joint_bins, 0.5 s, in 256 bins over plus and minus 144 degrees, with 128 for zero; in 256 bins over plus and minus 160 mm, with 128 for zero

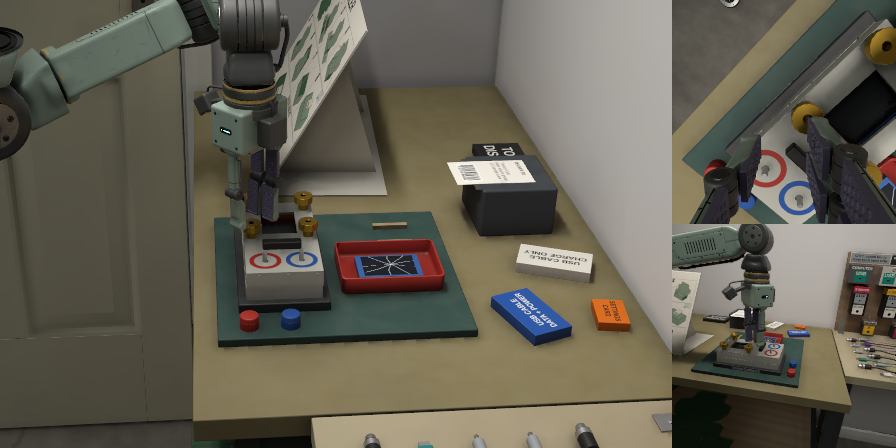R joints -1 108 71 108 67 101 137, 465 -361 119, 0 0 -100, 93 36 0, 33. Torso joints 542. Camera -84 -1502 767, 45 76 -47, 87 -50 2

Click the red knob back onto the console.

137 132 134 121 126 125 77 69 128
